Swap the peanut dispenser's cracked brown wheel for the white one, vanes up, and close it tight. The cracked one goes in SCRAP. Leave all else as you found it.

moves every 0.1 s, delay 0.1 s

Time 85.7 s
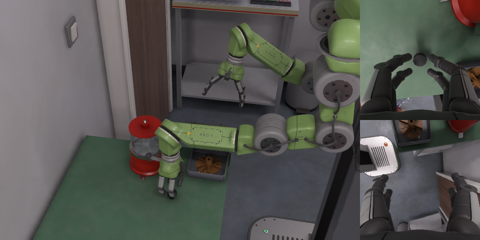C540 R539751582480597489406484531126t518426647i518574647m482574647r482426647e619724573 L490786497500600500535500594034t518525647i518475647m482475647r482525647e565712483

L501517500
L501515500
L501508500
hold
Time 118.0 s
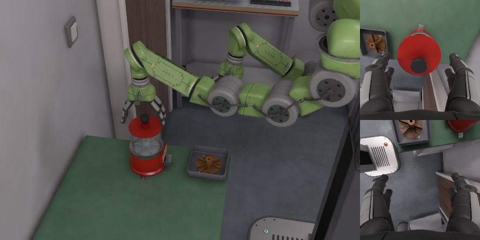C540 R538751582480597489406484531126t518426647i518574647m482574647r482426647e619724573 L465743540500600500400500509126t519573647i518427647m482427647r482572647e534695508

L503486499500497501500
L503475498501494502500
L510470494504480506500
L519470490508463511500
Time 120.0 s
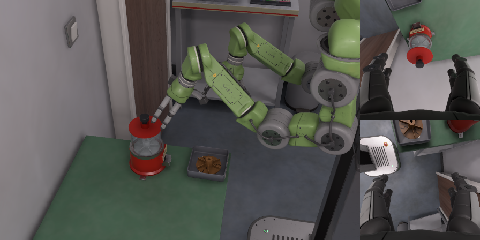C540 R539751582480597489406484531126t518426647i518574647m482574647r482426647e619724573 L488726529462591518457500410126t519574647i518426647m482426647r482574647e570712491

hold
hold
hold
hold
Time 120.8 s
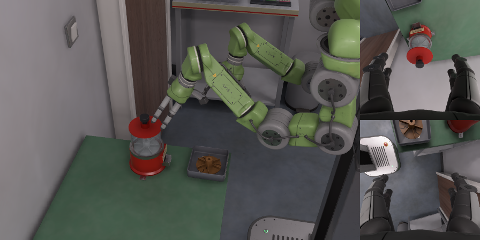C540 R539751582480597489406484531126t518426647i518574647m482574647r482426647e619724573 L488726529462591518457500410126t519574647i518426647m482426647r482574647e570712491

done
